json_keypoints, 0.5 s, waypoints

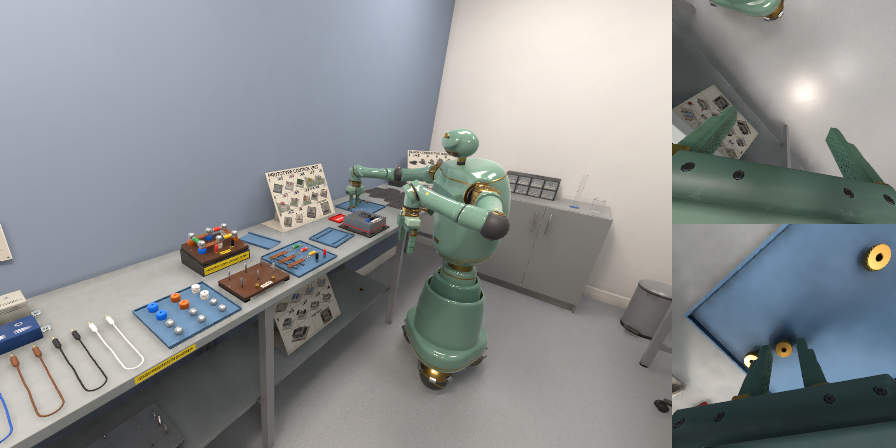R 534 -437 25, 0 0 -100, -88 -47 0, 31. L 433 331 123, 1 0 -100, -1 100 0, 110. Base. Camera 817 1422 627, -9 -93 -37, -100 7 7
{"right": {"points": [533.9, -437.2, 145.3, 556.3, -424.8, 25.4, 511.8, -448.6, 25.2]}, "left": {"points": [432.1, 330.7, 243.1, 432.4, 395.6, 123.0, 433.2, 265.6, 123.2]}, "base": [0.0, 0.0, 0.000]}

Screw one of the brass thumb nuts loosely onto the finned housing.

{"right": {"points": [533.3, -437.0, 143.7, 542.4, -431.8, 23.8, 524.7, -441.2, 23.7]}, "left": {"points": [432.3, 330.8, 243.0, 432.6, 395.7, 123.0, 433.3, 265.7, 123.1]}, "base": [-0.1, -0.1, 0.000]}
